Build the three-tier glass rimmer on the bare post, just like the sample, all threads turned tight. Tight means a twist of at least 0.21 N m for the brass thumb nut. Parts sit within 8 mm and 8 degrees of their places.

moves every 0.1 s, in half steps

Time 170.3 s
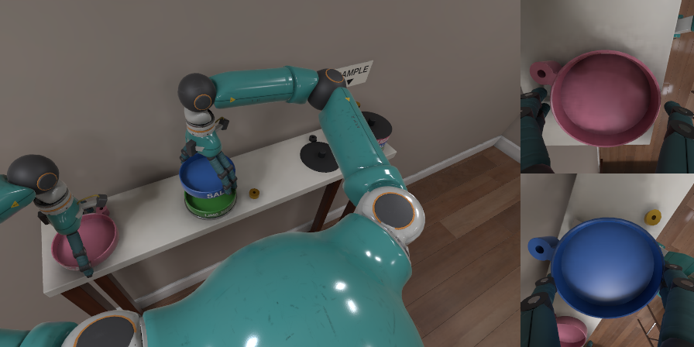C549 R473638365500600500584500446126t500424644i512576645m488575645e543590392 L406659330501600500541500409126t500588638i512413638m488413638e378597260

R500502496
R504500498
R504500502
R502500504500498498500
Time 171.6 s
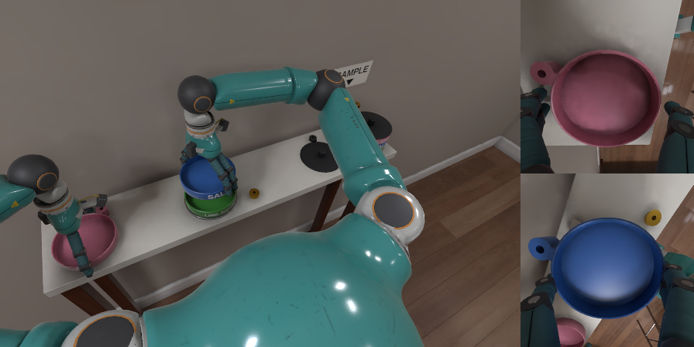C549 R474639365500600500585500447126t500424644i512576645m488575645e542590392 L406659330501600500541500409126t500588638i512413638m488413638e378597260

R500522500 Lt500491506i500509506m500509506
R500544500 Lt500487508i500513508m500513508
R500556500 Lt500487507i500513507m500513507
R500552500 Lt500489503i500513504m500513504
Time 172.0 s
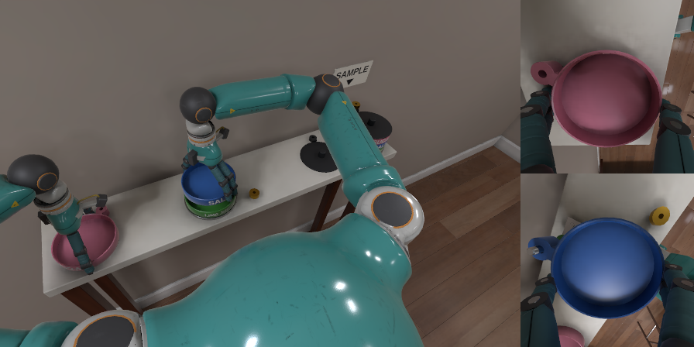C549 R474646365500600500585500447126t500424644i512576645m488575645e543595393 L406659330501600500541500409126t500578644i512422645m488422645e378597260

R500540500 Lt500496501i500503501m500503501
R500526500 Lt500489504i500509503m500508503
R500512500 Lt500479507i500515505m500515505
Lt500476507i500519506m500519506
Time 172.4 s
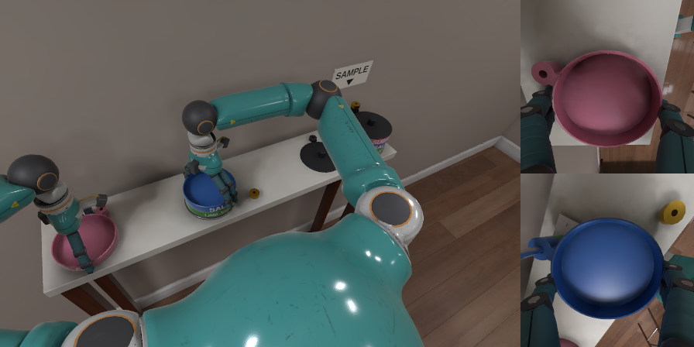C549 R474652365500600501585500447126t500424644i512576645m488575645e543598393 L406659330501600500541500409126t500576644i512425645m488424645e378597260

Lt500472508i500524507m500524507
Lt500471508m500524507
hold
Li500522506
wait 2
Rt500514505i500490504m500491504 L500502500500500502500
Rt500501500i500500501m500500501 L502498502
